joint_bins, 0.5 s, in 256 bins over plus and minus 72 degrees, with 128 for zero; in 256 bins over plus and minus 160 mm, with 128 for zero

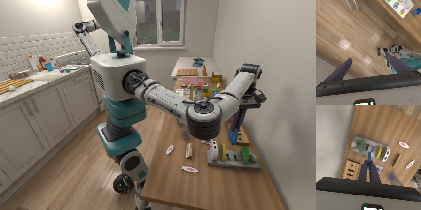R joints 126 92 -114 104 -88 101 -41, 356 -505 164, 1 0 -100, -81 59 -1, 9. L joints 21 134 1 106 138 -100 12, 279 415 383, 0 0 -100, 0 -100 0, 128. Torso joints 390. Base. Camera -217 -755 591, 48 73 -48, 82 -57 -4

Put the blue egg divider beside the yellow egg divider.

130 144 120 134 119 124 136 0 128 128 128 128 128 128 128 255 127 128 128 128
